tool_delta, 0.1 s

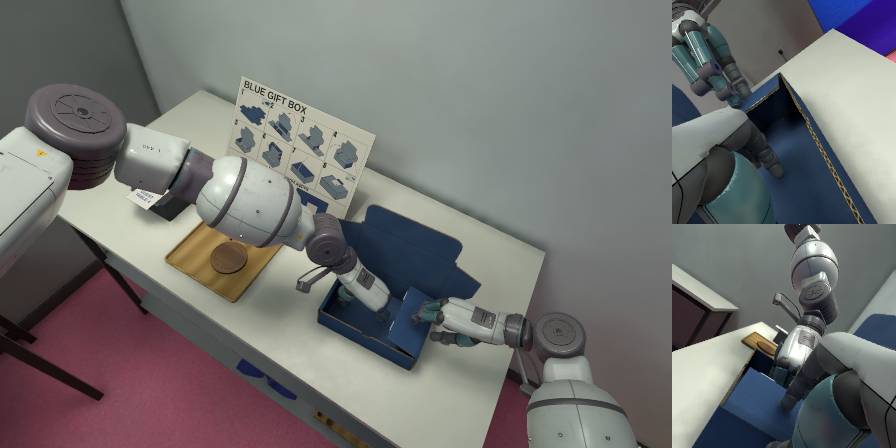R 250 790 317, -40 89 22, -79 -45 42, 23, tips 21 27 153, 22 88 155, 9 54 93. L 123 860 386, 4 100 8, -91 0 42, 44, tips 22 -12 154, 22 -100 155, 8 -54 93. Camera 883, 5 80 60, 100 -7 0

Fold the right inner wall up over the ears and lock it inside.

R497498518514500500501t500500500i499502500m500500500 L502504522500500500485t503491499i500503500m500500500
